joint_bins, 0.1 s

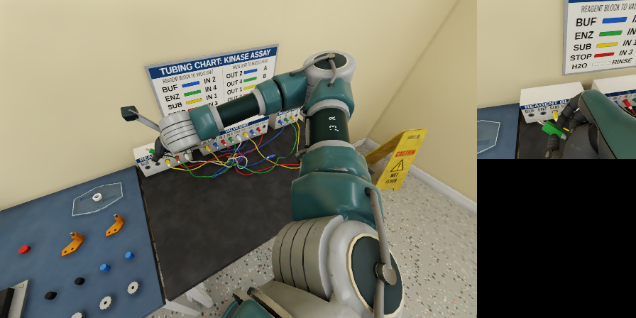R joints 118 64 -123 127 -133 64 -44, 545 -192 212, 39 44 -81, 69 -72 -6, 1, tips 20 35 107, 19 57 107, 6 45 62, -11 43 55, -23 42 50. Torso joints 723. Base. Head -49 46. Camera 105 -66 595, 45 -52 -72, -76 -65 0

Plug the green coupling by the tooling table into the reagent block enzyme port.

125 120 127 126 128 137 140 0 128 128 128 128 128 128 128 128 128 128 128 128 128 128 128 128 128 128 128 128 128
